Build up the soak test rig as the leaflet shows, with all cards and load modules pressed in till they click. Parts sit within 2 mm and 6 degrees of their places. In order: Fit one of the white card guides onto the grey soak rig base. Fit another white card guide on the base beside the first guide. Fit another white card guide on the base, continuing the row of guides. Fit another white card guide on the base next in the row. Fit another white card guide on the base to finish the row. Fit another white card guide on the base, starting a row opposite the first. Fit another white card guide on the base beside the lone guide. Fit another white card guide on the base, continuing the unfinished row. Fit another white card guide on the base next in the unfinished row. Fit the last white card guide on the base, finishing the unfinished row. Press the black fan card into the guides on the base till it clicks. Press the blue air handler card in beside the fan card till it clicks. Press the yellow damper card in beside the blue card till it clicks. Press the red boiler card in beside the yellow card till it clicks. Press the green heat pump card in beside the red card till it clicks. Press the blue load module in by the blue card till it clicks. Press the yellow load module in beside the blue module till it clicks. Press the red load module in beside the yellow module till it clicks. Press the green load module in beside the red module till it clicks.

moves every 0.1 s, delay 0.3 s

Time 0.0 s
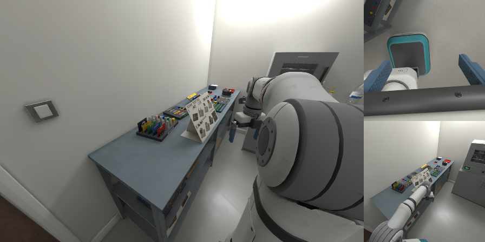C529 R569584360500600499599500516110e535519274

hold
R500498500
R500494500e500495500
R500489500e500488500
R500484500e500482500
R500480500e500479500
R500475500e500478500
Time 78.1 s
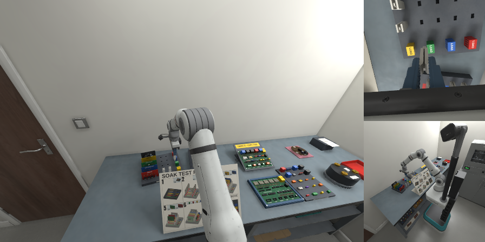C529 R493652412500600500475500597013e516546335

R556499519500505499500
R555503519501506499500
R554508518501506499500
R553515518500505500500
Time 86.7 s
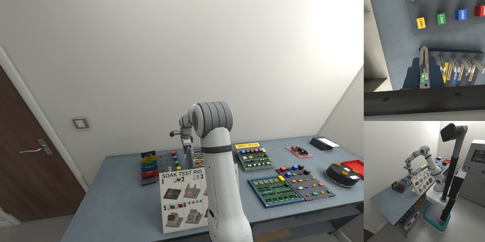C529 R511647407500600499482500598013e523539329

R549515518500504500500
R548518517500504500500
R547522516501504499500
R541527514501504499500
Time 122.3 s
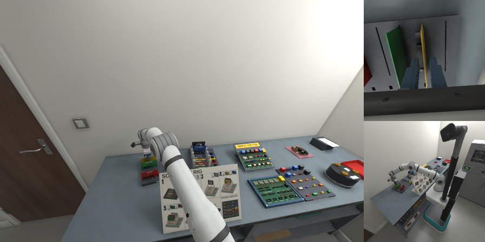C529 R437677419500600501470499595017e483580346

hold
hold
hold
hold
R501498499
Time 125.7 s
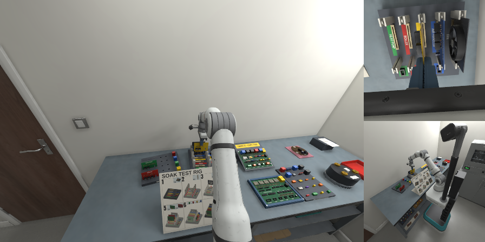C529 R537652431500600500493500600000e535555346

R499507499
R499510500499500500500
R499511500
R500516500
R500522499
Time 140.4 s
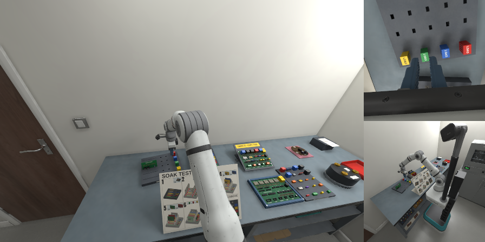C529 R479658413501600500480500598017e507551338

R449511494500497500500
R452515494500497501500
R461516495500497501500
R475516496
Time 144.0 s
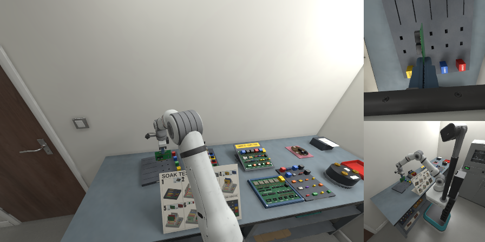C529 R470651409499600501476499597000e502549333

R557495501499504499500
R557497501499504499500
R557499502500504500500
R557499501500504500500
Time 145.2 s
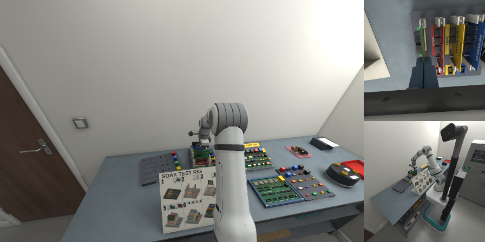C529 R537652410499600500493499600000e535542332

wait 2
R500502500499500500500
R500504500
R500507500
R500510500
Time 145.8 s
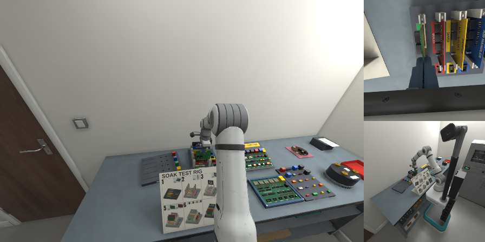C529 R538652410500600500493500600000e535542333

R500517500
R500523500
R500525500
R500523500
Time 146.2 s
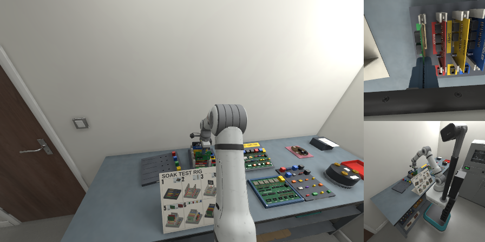C529 R538655411500600500493500600000e535543334

R500517500
R500512500
R500508499
R500507499
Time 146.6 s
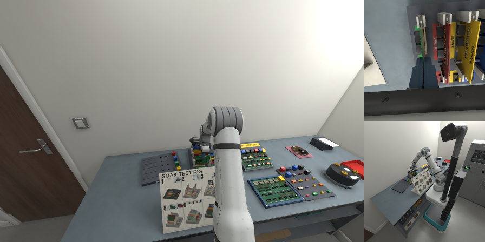C529 R538666411500600500493500600000e535548340

R500510499
R500511500
R500513499
R500513499
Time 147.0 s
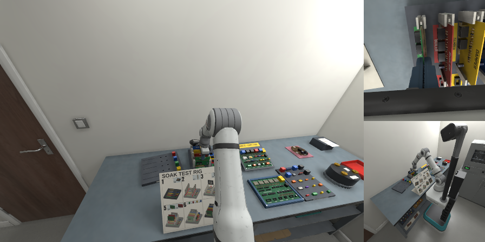C529 R538668411500600500493500600000e535549341

R500514499
hold
hold
R500506499
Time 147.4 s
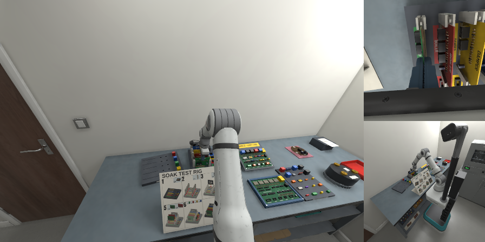C529 R538669412500600501493499600000e535550342

R500499499
R500498499
hold
hold
R500499499
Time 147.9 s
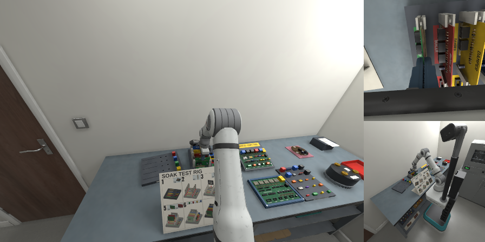C529 R538669410500600500493500600000e535549340

hold
hold
hold
R500499500500500500500
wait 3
R500500499500500500516
hold
hold
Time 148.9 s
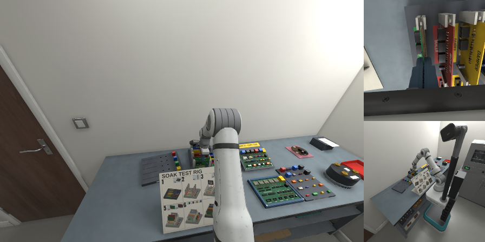C529 R538669411500600500493500600000e535549340

hold
hold
hold
R500497500
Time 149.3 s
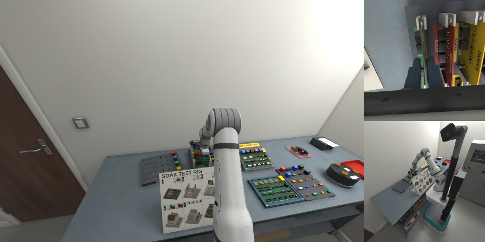C529 R538669410500600500493500600015e535549340

R500486500499500500500
R498475501
R488475504500499500500
R477482508500497500500
R464488513500495500500
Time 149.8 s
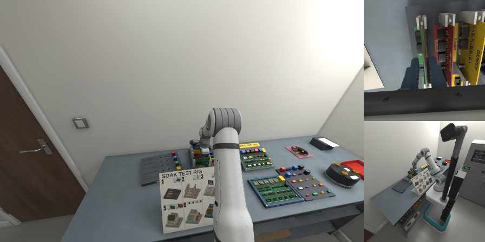C529 R538667410500600500493500600017e535548339

R455492516500494500516
R451495517500494500500
R450499517500493500500
R451503517500493500500
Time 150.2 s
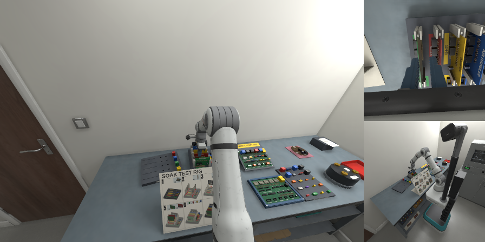C529 R529659414500600499489501599017e531546338

R451508517501493500500
R454516516501493501500
R458524515500494501500
R466532512500495501500
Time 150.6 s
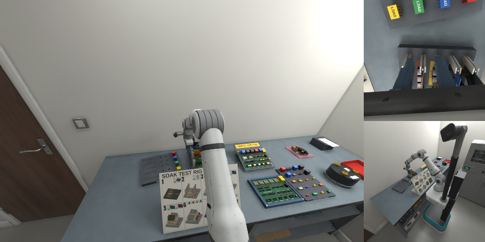C529 R506659422501600499479501598033e518554344

R474535509
R485530505501498500500
R494521502
R499510500
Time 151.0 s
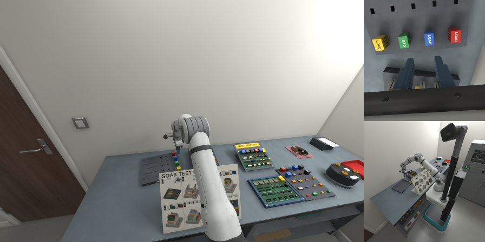C529 R491668427500600499471501596033e511563349

hold
hold
hold
R500501500
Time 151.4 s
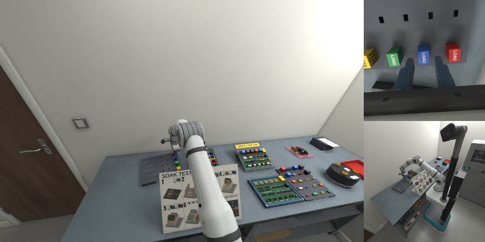C529 R487677428500600500470500595033e508569352

R500508499
R500515498499501500500
R500519498
R500517500
R500512500
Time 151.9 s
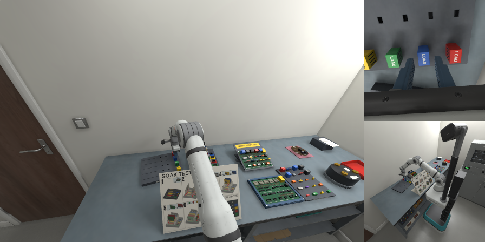C529 R487679428500600500470500595033e508570353

R500506499
hold
hold
hold
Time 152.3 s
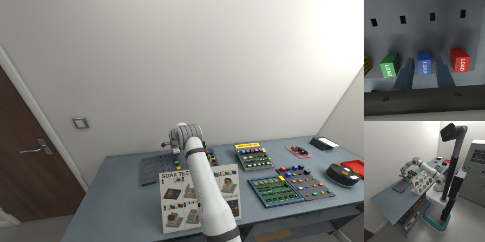C529 R487686428500600499470501596033e508574355

R500500500500500500468
hold
hold
hold
hold
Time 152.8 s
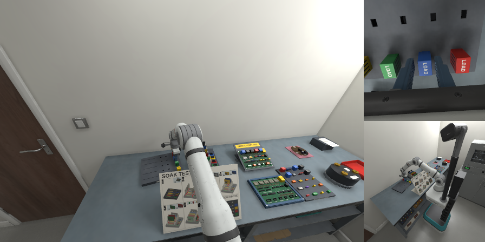C529 R487686428500600499470501596033e508574355

hold
R501493500
R501482500
R504467500
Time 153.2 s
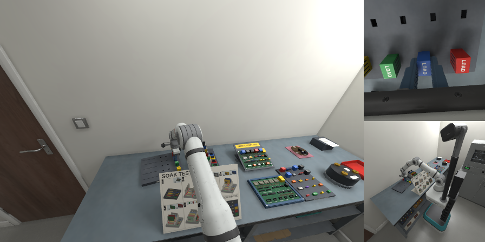C529 R487686428500600499470501596019e508574355

R509456501
R517451503500501500500
R526452505500502500500
R535458507500503500500
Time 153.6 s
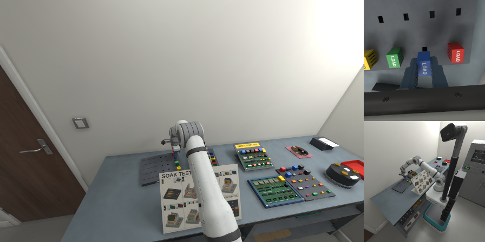C529 R489674428500600500470500596019e510567351

R542465508500503500500
R547473509500504500500
R551480510500505500500
R554488510500505500500
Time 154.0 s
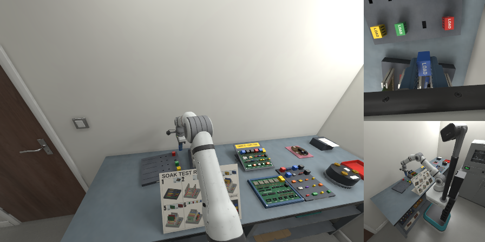C529 R500658431500600500474500596019e515560348

R555495510500506500500
R555499510500506499500
R555500511500505499500
R554502511500505500500
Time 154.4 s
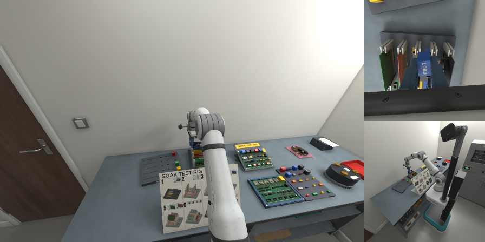C529 R524650435499600500481500598019e529558349

R553506510500505500500
R548516509501504500500
R541529508501504499500
R531541506
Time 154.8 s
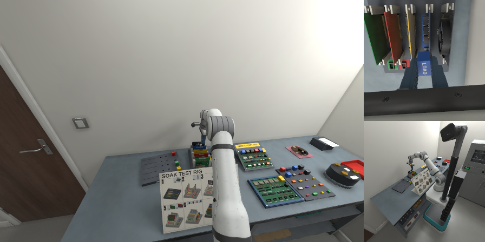C529 R547652440500600499489501599019e540564352

R522547505500501500500
R513543502500501500500
R506532501
R501518500
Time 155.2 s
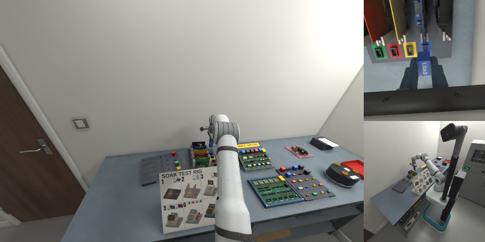C529 R561667443500600500493500600019e547574357

R500507500
R500501500
hold
hold
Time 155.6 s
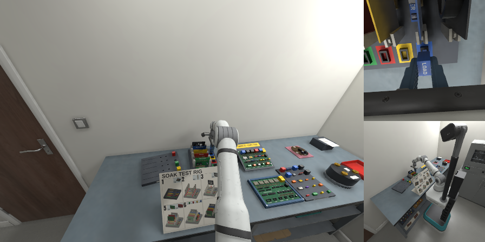C529 R562676443500600500493500600019e548579359

hold
R500503500
R500507500499500500500
R500509500
R500509500
R500509499
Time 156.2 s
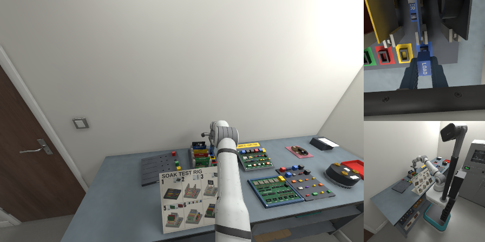C529 R562677443500600500493500600019e548579360

R500510499
R500514499
R500517499
R500516499
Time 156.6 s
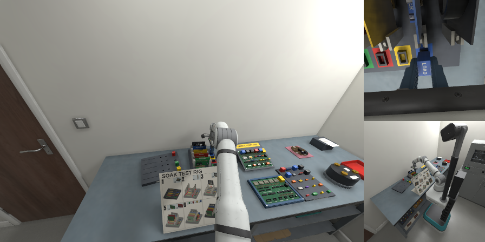C529 R562680443500600499493501600019e548582361

hold
hold
hold
R500514499
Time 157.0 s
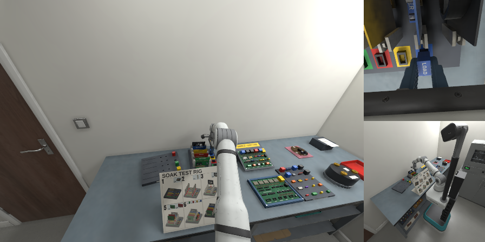C529 R562681444500600500493500600019e548582362

R500516499
hold
hold
R500508499
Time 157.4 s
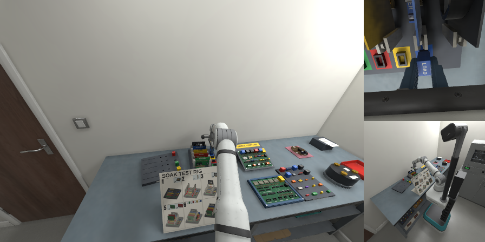C529 R562681444500600500493500600019e548583362

R500500499
R500498499
hold
hold
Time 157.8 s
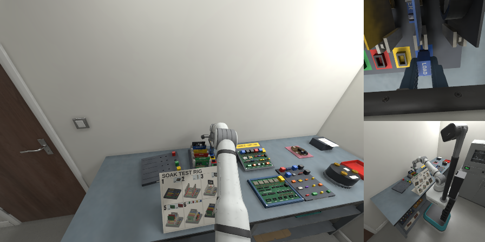C529 R562681443500600500493500600019e548583361

R500499499
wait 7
R500499500500500500513
hold
hold
hold
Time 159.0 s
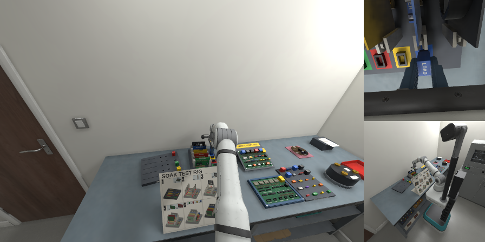C529 R562681443500600499493501600019e548582361

R500500499
hold
R500497500
R500484500
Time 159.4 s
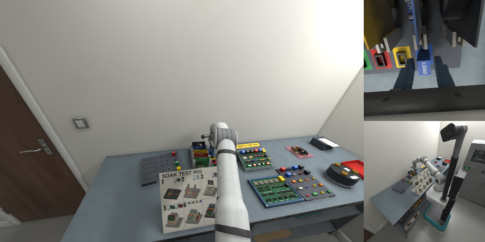C529 R562681443500600499493501600032e548582361

R498469498
R492457494500499500500
R483454489
R471461483500498500500
R462472477500497500500
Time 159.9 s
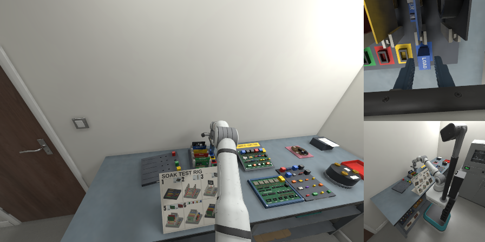C529 R562675443500600499493501600032e548578359

R457485473500495500500
R454494472500495500500
R453499472500495500500
R452500471500495500500
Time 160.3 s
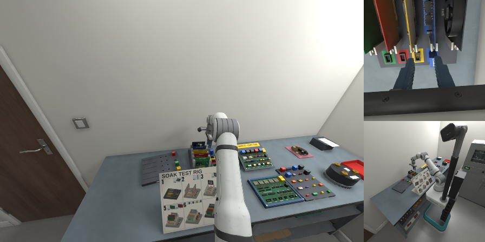C529 R551659436500600500490500600032e542563352

R453501471499495500500
R453502471499494501500
R453505472500495501500
R454509472500495500500
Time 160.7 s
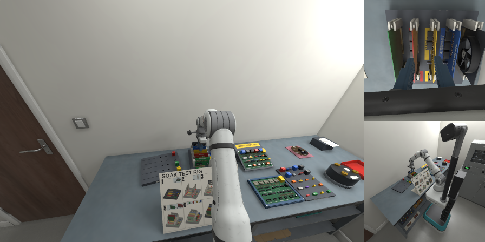C529 R532658424501600500483500599032e532552343

R455515473500495500500
R458522475500496501500
R464529478500497501500
R471533482500497500500
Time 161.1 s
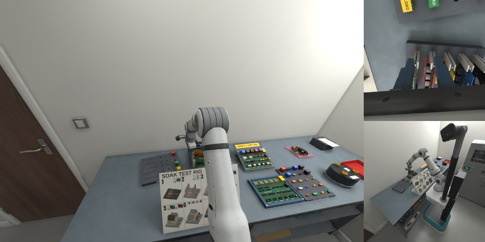C529 R510661411501600500475500597032e520546337

R483530489
R492522496
R498511499
hold
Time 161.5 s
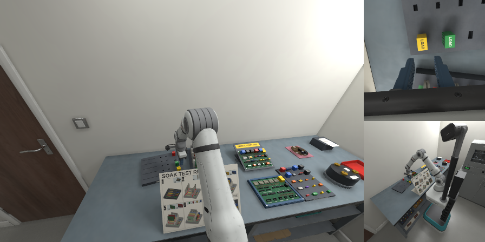C529 R496673402501600500470500595032e513549338

hold
hold
R501500500
hold
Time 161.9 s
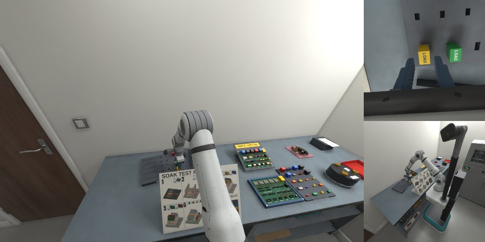C529 R495677402500600500470500595032e512551340

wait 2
R500508499499500500500
R500515499
R500519500
R500517500
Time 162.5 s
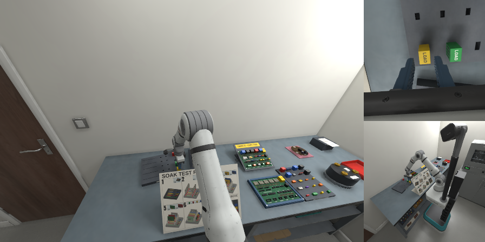C529 R495677402500600500470500595032e512551340

R500512499
R500506500
R500502500
hold
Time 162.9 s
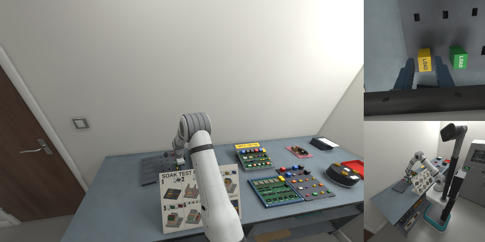C529 R495684401500600499470501595032e512555343

R500500499500500500468
hold
hold
hold
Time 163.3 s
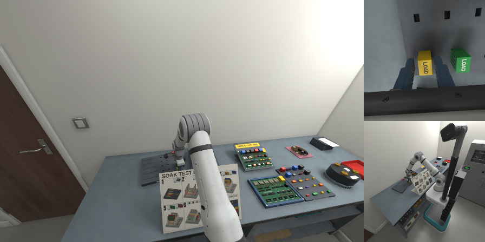C529 R495686401500600500470501595032e511556344

hold
hold
R500497499
R500487499
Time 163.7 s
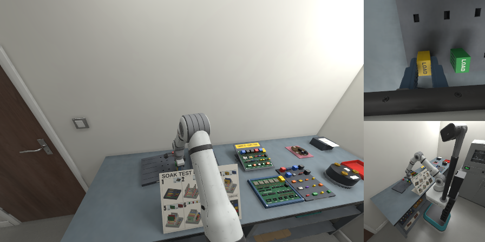C529 R495686401500600500470500595019e511556344

R502474500
R508459503
R516451507500501500500
R526452512500502500500
R535458515500503500500
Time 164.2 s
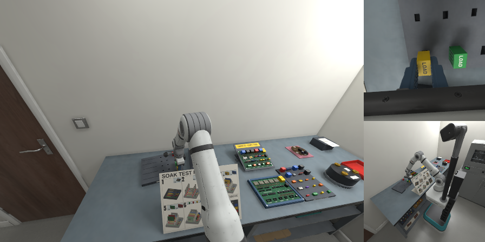C529 R496679401500600500470501595019e513551339

R542467519500504500500
R547474521500505500500
R551483523500506500500
R552490524500506500500
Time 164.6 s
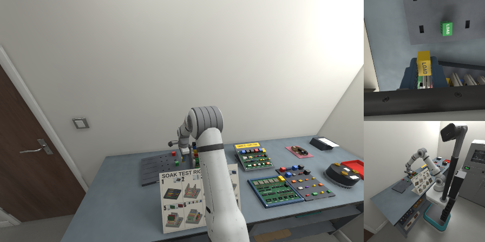C529 R505661406500600500472500596019e519545335

R553497524500506500500
R553499524500506499500
R553501524501506499500
R552503523501505499500
